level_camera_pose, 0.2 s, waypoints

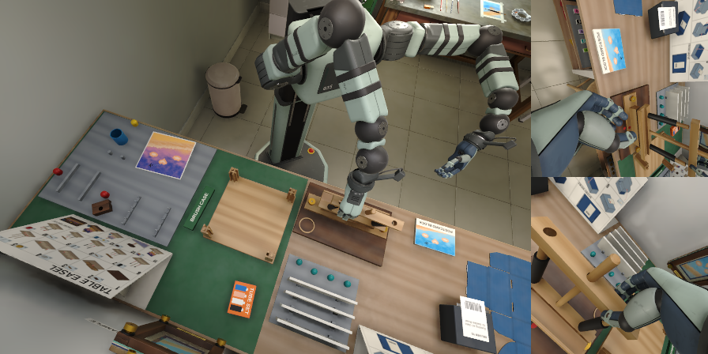R 272 703 231, 15 96 22, -31 26 -91, 22, tips 13 20 105, 17 55 105, 4 55 105, -10 54 102. L 606 719 361, -88 4 -47, -20 -93 30, 20, tips 12 -23 105, 18 -55 105, 3 -55 105, -10 -56 102. Base. Camera 962, 3 91 42, 100 -3 0
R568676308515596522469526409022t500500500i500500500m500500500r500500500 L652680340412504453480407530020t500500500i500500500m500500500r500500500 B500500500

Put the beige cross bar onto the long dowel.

R568677308515596522470525408008t501524492i500486495m500494497r500497499 L651680340412504453480407530019m500501500
